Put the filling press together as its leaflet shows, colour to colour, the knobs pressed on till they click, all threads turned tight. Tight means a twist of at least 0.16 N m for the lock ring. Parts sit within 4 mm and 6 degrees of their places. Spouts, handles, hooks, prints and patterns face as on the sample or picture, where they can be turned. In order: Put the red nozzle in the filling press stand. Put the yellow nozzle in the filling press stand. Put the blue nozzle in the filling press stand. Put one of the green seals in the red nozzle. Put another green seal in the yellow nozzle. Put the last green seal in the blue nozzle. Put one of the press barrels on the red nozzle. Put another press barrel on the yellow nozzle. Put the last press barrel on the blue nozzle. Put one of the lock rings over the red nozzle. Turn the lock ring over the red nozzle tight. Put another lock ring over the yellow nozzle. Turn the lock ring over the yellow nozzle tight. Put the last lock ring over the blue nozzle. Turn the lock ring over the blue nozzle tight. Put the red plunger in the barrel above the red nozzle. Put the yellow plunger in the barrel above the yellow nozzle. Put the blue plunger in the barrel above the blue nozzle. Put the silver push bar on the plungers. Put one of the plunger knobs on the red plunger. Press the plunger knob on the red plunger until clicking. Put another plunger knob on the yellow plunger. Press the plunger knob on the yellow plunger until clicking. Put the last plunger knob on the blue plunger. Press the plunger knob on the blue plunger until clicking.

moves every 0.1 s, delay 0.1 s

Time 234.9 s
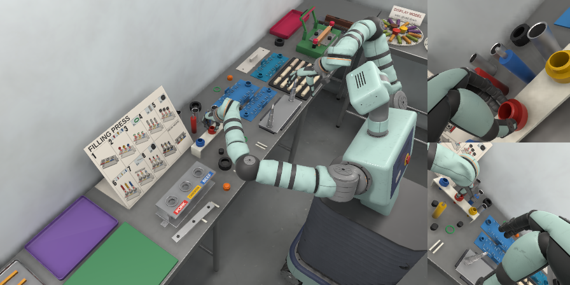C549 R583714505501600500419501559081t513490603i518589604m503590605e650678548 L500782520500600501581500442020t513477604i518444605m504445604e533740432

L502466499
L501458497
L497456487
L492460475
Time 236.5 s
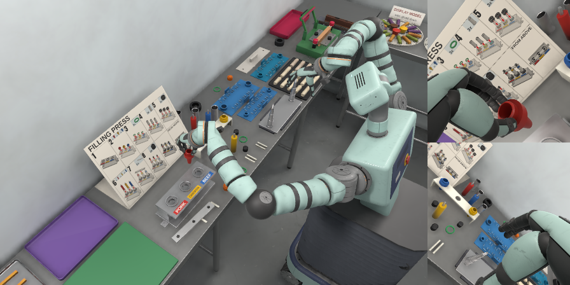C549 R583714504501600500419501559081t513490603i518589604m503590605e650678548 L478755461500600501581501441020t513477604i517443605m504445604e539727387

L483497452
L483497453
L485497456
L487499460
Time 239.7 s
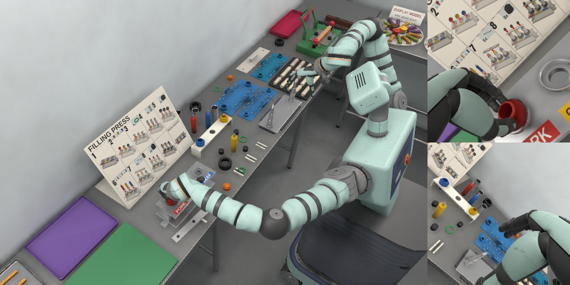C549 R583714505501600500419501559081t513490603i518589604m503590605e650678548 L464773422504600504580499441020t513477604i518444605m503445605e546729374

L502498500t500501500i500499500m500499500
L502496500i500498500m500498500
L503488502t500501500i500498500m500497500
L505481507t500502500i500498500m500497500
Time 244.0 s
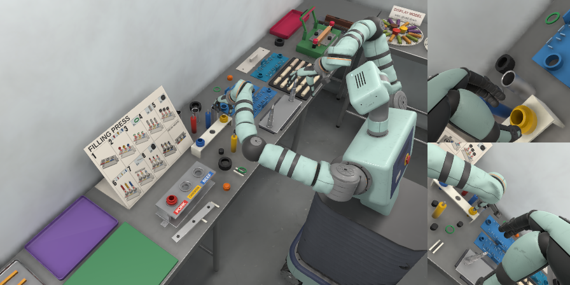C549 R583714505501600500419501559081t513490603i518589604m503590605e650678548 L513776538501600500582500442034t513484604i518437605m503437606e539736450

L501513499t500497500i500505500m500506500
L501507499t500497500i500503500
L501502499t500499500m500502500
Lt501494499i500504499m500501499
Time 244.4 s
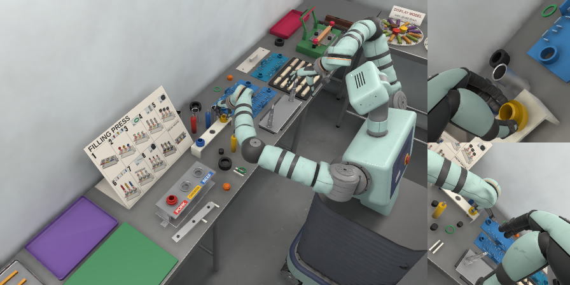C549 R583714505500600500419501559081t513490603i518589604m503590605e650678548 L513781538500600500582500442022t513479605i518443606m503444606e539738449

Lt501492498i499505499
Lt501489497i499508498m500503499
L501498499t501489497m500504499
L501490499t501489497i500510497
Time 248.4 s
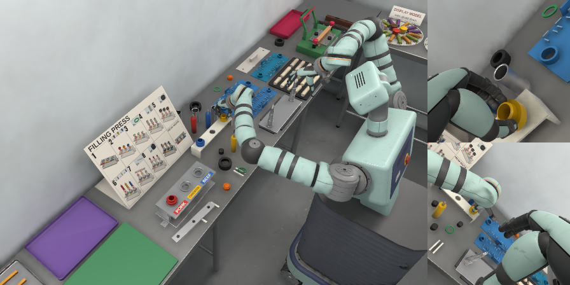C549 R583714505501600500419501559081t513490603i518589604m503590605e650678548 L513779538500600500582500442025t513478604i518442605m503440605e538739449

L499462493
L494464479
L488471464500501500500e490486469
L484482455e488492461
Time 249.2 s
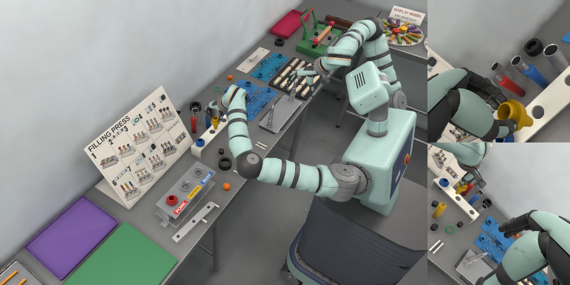C549 R583714505501600500419501559081t513490603i518589604m503590605e650678548 L503761511500600501581501442025t513478604i518442605m503440605e533729426

L483494452
L483494452
L483495452
L483495452
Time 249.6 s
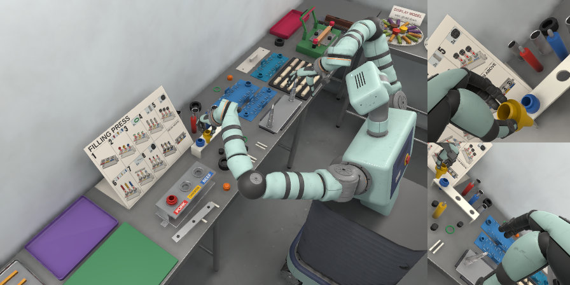C549 R583714505501600500419501559081t513490603i518589604m503590605e650678548 L495759489500600501581501442025t513478604i518442605m503440605e533728406

L483494452
L483493452
L483494452499501500500
L483494453
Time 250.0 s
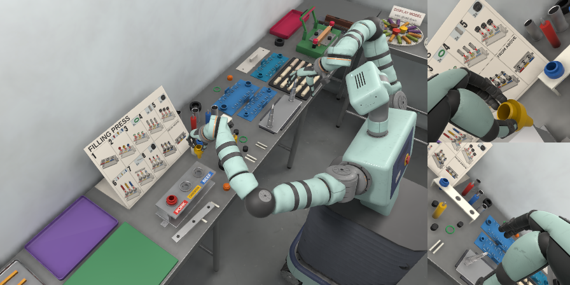C549 R583714504501600500419501559081t513490603i518589604m503590605e650678548 L487757468500600501581500441025t513478604i518442605m503440605e538727390

L484494454
L485495457
L487497461
L489500468
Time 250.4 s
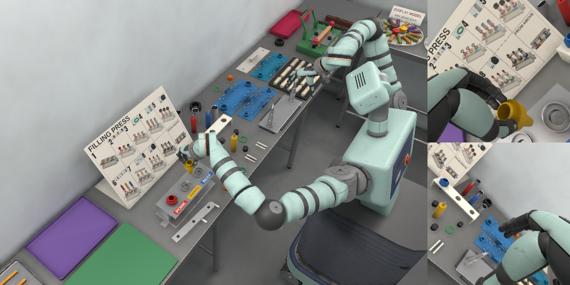C549 R583714504501600500419501559081t513490603i518589604m503590605e650678548 L479755448500600500581500441025t513478604i518442605m503440605e544725379

L492503476
L496507487
L500509495
L502505500
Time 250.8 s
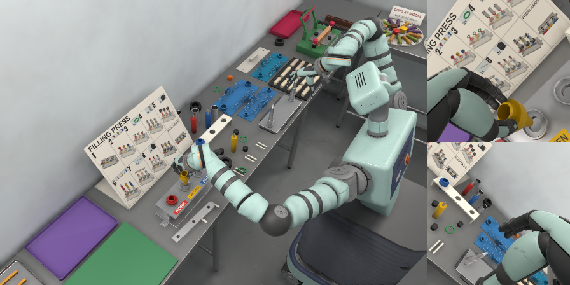C549 R583714504501600500419501559081t513490603i518589604m503590605e650678548 L476758439500600500581500441025t513478604i518442605m503440605e547725374

hold
hold
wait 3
L502498501
L502498502
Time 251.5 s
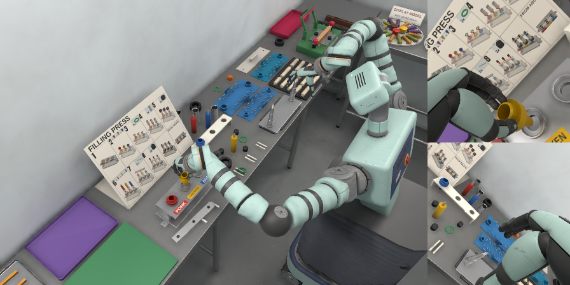C549 R583714504501600500419501559081t513490603i518589604m503590605e650678548 L476759439500600500581500441025t513478604i518442605m503440605e547725374

hold
hold
hold
L501503499501500500500
L500510499501500499500
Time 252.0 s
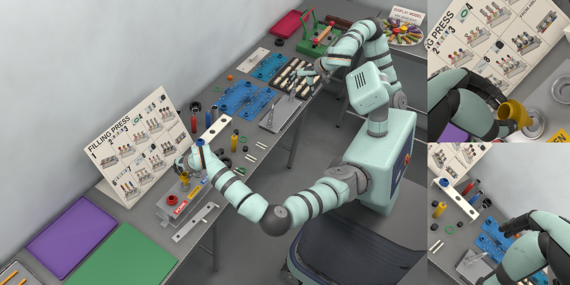C549 R583714505501600500419501559081t513490603i518589604m503590605e650678548 L476759439500600500581500441025t513478604i518442605m503440605e547725374

L501516499
L501519500
L501518500
L502516500
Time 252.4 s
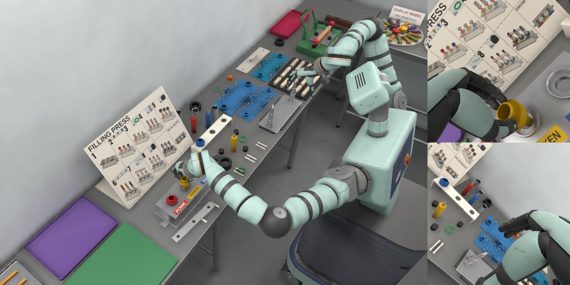C549 R583714504501600500419501559081t513490603i518589604m503590605e650678548 L476767439501600501581500441025t513478604i518442605m503440605e547727374

L502511500
L502507500
hold
hold
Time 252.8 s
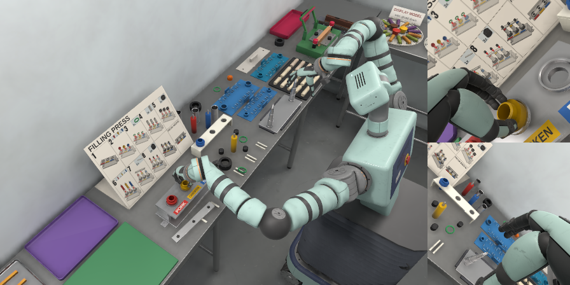C549 R583714505501600500419501559081t513490603i518589604m503590605e650678548 L476773439501600501581500441025t513478604i518441605m503440605e547728373

L501498500
hold
hold
L502498500500502500500t501495499i500502500m500500499
L502498500500504500500t500505500i500495500m500494500
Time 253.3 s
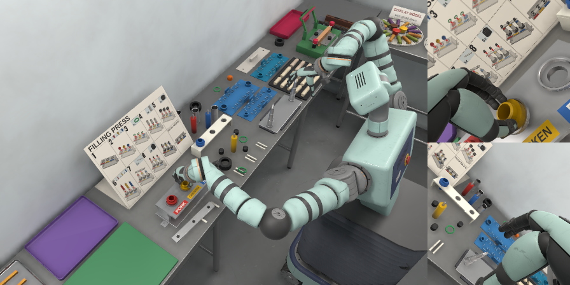C549 R583714504501600500419501559081t513490603i518589604m503590605e650678548 L476773439501600501580500441025t513478604i518441605m503440605e547728373

L501498500t500513500i500489500m500490500
L501497501t500514501i500489500
L502489502
L503482506t500504500
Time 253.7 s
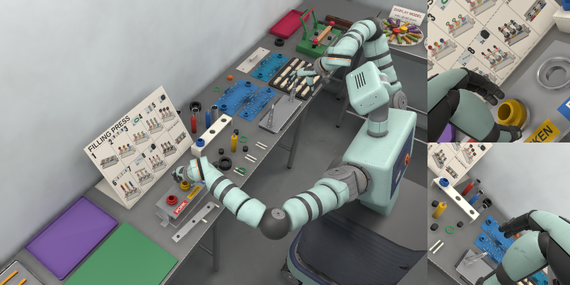C549 R583714504501600500419501559081t513490603i518589604m503590605e650678548 L476772439501600501578500438046t513489605i518431605m503431605e547728373

L506485520e492500512
L508491536500499500500e487504519
L510496546e482508526
L511500550500499501500e482508530
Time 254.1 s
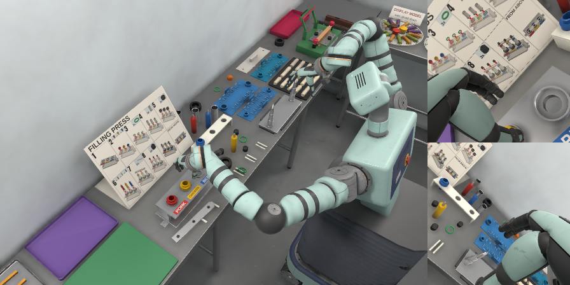C549 R583714504501600500419501559081t513490603i518589604m503590605e650678548 L478768450502600501579499439049t513492604i518430605m503430605e544728378

L511501551500499501500
L512501551500499501500
L512502551500498501500
L511502550
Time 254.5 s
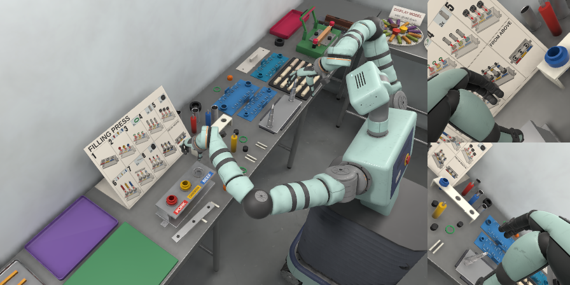C549 R583714504501600500419501559081t513490603i518589604m503590605e650678548 L482769473501600500580500440049t513492604i518430605m503430605e537731391

L510501546
L509501541500499501500
L509501534
L508500528
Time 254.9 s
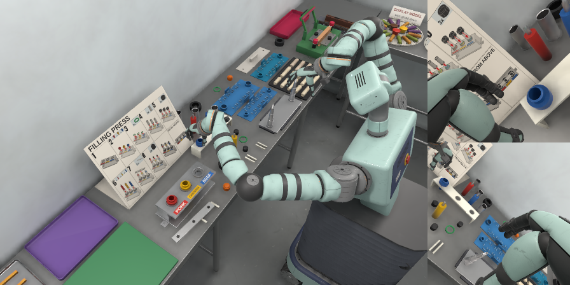C549 R583714505501600500419501559081t513490603i518589604m503590605e650677548 L486771493500600500581500442049t513492604i518430605m503430605e532734408

L506499521
L504499514
L503499507
hold
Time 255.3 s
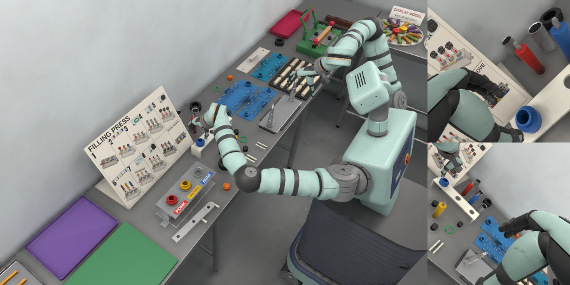C549 R583714505501600500419501559081t513490603i518589604m503590605e650677548 L487771501500600500581500442049t513492604i518430605m503430605e532735417

hold
L501498500500499500500
hold
hold
L502507500t500496500i500503500m500503500
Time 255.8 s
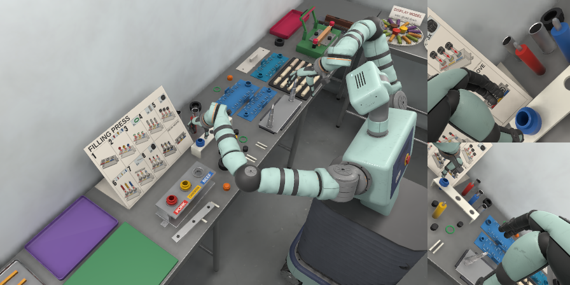C549 R583714505501600500419501559081t513490603i518589604m503590605e650677548 L487771501500600500582500442049t513492604i518430605m503430605e532735417

L501516500t500491500i500508500m500508500
L501519500t500487500i500512500m500512500
L501518501t500489500i500512500m500512500
L501514500t500498500i500502500m500501500
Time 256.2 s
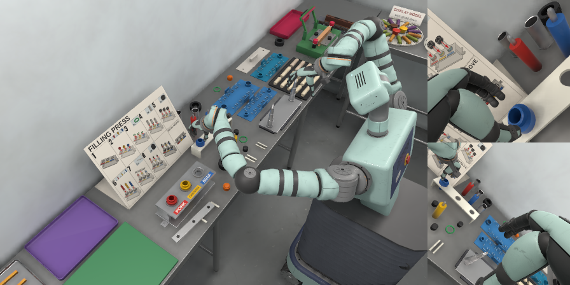C549 R583714505501600500419501559081t513490603i518589604m503590605e650678548 L487777501500600500582500442034t513484605i518437605m503437605e532738417

L501507500t500494499i500504499m500501500
L502502499t500497500i500503500m500503500
Lt500498500i500503500m500502500
Lt501495499i500505499m500502500
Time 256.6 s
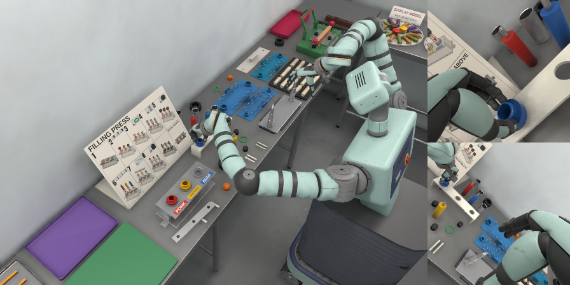C549 R583714505501600500419501559081t513490603i518589604m503590605e650677548 L487782501500600500582500442023t513478604i518442605m503442605e532740417

Lt501489497i499507498m500502499
L501498500
L501490500t501488497i499509498m500504499
L501480500t501491498i500508498
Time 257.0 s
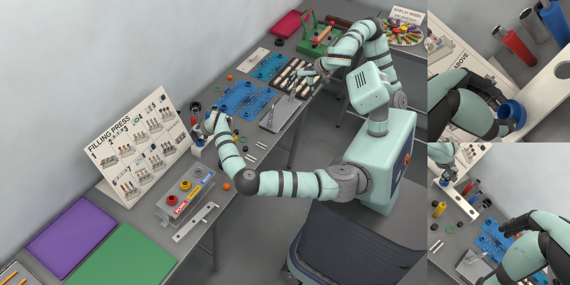C549 R583714505501600500419501559081t513490603i518589604m503590605e650678548 L487782501500600500582500442021t513477604i518444605m503444605e532740417

L502468498t501493499i500507499m501503500
L502460494t501493498
L502462480501501500500
L502468466i500506498m500502499e503483472
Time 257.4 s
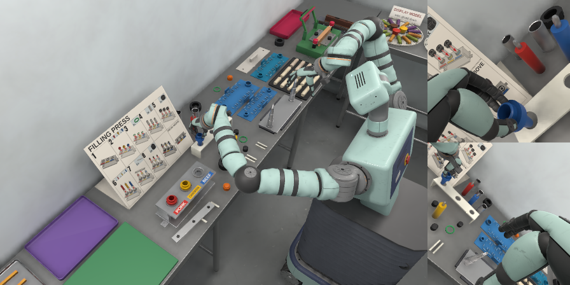C549 R583714505501600500419501559081t513490603i518589604m503590605e650677548 L487770500500600500582500442021t513478604i518444606m504444605e532735416

L502476457
L501483452t501490498i499506498
L501487450t501488497i499507498m500503499
L502489451499501500500i499508498
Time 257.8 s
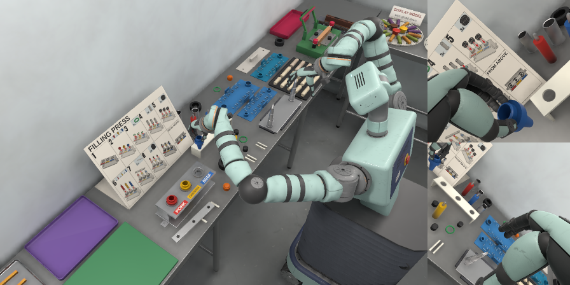C549 R583714504501600500419501559081t513490603i518589604m503590605e650678548 L487759483500600501581501442021t513478604i518445605m504445605e535728400

L502491455t502488497
L502493460
L501497466
L501500474
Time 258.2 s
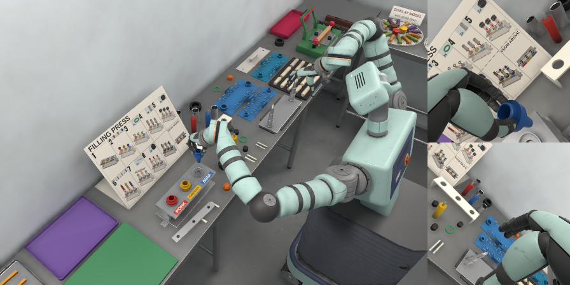C549 R583714504501600500419501559081t513490603i518589604m503590605e650678548 L488756463499600501581501441020t513477604i518444605m503445605e541725384

L501505486t501492498i500506498m500502499
L502508495
L502505499
Li499506499
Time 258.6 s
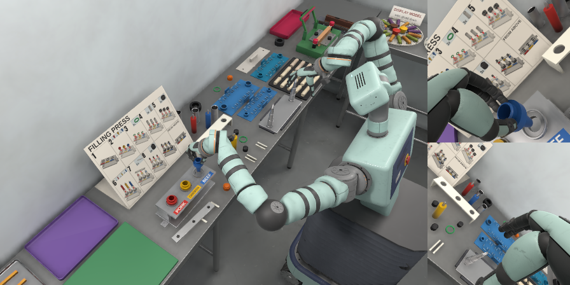C549 R583714504501600500419501559081t513490603i518589604m503590605e650678548 L488759455500600501581501441020t513478604i518444605m503445605e545725378

hold
hold
L500504501501501498500
L500510501502500497500
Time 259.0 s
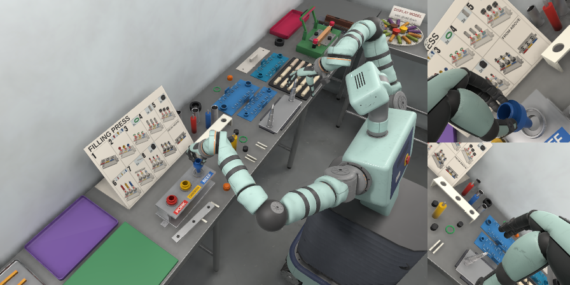C549 R583714504501600500419501559081t513490603i518589604m503590605e650678548 L488759455500600500581500441021t513478604i518444606m503445605e545725378

L500516500
L501519500
L502518500
L502516500
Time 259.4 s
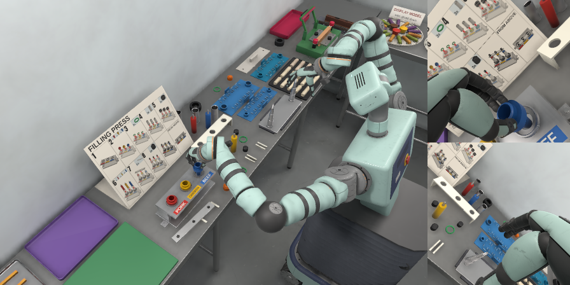C549 R583714504501600500419501559081t513490603i518589604m503590605e650678548 L487766455503600502581499441021t513478604i518444606m503445605e545727378

L502511500
L501507500
L501503500
Li500507498m500502500
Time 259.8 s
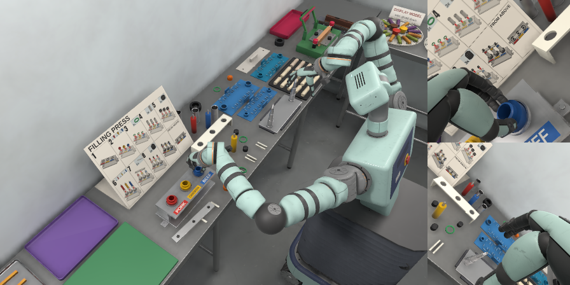C549 R583714505501600500419501559081t513490603i518589604m503590605e650678548 L487772455503600502581499441021t513477604i518444606m503444605e544728377

hold
Lt501493499
L502499500500501500500t501495499i500505499m500501500
L502499500500503500500t500498500i500502500
